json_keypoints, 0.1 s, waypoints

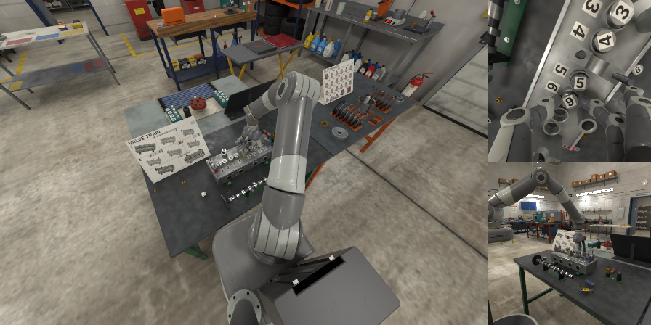R 615 -229 140, 0 0 -100, 86 51 0, 29, tips 0 -27 175, 30 99 175, 0 25 178, -30 100 175. Base. Head -26 55. Camera 5 125 959, 52 -25 -82, -44 -90 0
{"arm": {"points": [614.3, -228.6, 259.7, 593.6, -241.3, 139.6, 635.7, -216.1, 139.7], "thumb": [0.0, -27.3, 175.3], "index": [30.3, 99.2, 175.0], "middle": [0.0, 25.1, 177.9], "ring": [-30.3, 99.7, 174.6]}, "base": [0.0, 0.0, 0.000], "head": [-0.459, 0.957]}

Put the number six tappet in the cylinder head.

{"arm": {"points": [614.3, -228.5, 260.1, 588.5, -244.2, 140.1, 640.7, -213.0, 140.2], "thumb": [0.0, -32.3, 175.4], "index": [30.3, 114.7, 165.0], "middle": [0.0, 30.4, 177.9], "ring": [-30.3, 112.6, 166.8]}, "base": [-0.1, 0.0, 0.000], "head": [-0.441, 0.965]}
